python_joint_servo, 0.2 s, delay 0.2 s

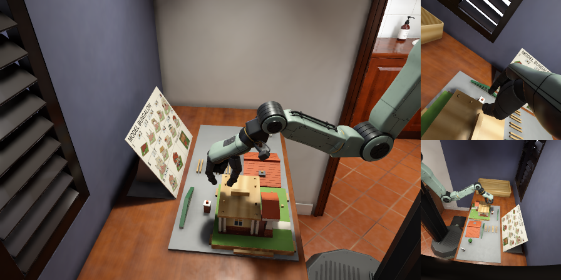R joints -27 14 101 -11 -79 17, 613 256 180, 2 2 -100, 99 16 3, 15, tips 19 32 148, 21 80 150, 8 52 89, -13 48 80. Torso joints 811. Base. Camera 419 915 809, 27 -78 -57, -95 -32 -1
arm.servo_j([-0.479, 0.253, 1.771, -0.187, -1.377, 0.296])
arm.gripper.move(0.015)
arm.move_thumb(0.019, 0.032, 0.148)
arm.move_index(0.021, 0.080, 0.150)
arm.move_middle(0.008, 0.052, 0.089)
arm.move_ring(-0.013, 0.048, 0.080)
torso.move(0.811)
base.move(0.000, 0.000, 0.000)

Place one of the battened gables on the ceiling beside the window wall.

arm.servo_j([-0.434, 0.401, 1.415, -0.207, -1.153, 0.324])
arm.gripper.move(0.012)
arm.move_thumb(0.019, 0.031, 0.149)
arm.move_index(0.020, 0.079, 0.150)
arm.move_middle(0.008, 0.052, 0.090)
